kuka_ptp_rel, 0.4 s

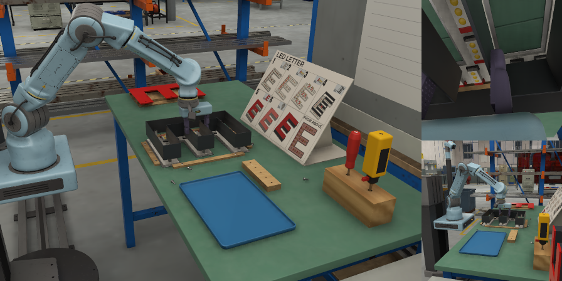R joints 43 37 31 95 -40 63 -111, 553 -205 65, 0 0 -100, -100 1 0, 57. Torso joints 441. Base. Camera 122 -1405 622, 36 83 -42, 92 -39 1

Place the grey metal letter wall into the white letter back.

PTP_REL {A1 -0.09, A2 0.12, A3 -0.16, A4 0.22, A5 -0.13, A6 -0.59, A7 0.35}
GRIP(48.0)
